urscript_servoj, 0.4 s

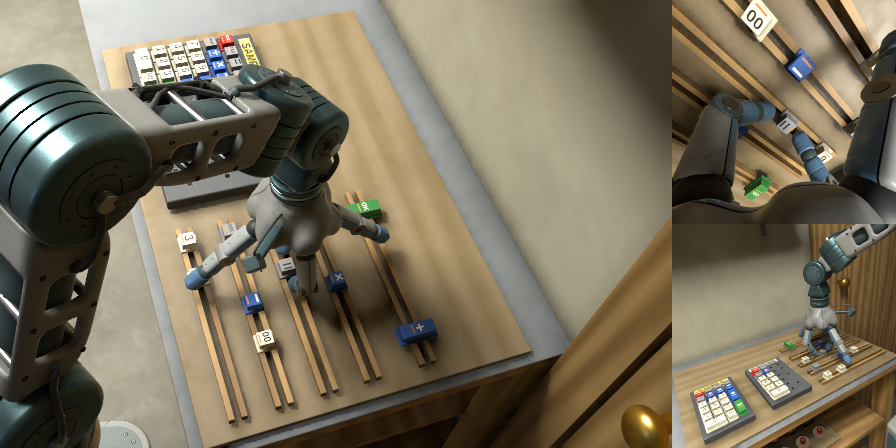R joints 17 -58 14 114 0 52 -63, 483 176 37, 0 0 -100, -24 97 0, 36, tips 0 -27 157, 122 0 140, 0 27 157, -123 0 139. Torso joints 529. Camera 406 -337 865, 14 56 -82, 99 -10 10
servoj([0.2992, -1.0040, 0.2444, 1.9879, 0.0008, 0.9052, -1.1045])
rq_move(198)
set_thumb([0.000, -0.027, 0.157])
set_index([0.122, 0.000, 0.140])
set_middle([0.000, 0.027, 0.157])
set_ring([-0.123, 0.000, 0.139])
set_torso([0.529])

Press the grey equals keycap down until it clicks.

servoj([0.2950, -0.9987, 0.2147, 1.9695, 0.0006, 0.9533, -1.1055])
rq_move(212)
set_thumb([0.000, -0.023, 0.157])
set_index([0.118, 0.000, 0.144])
set_middle([0.000, 0.022, 0.156])
set_ring([-0.116, 0.000, 0.144])
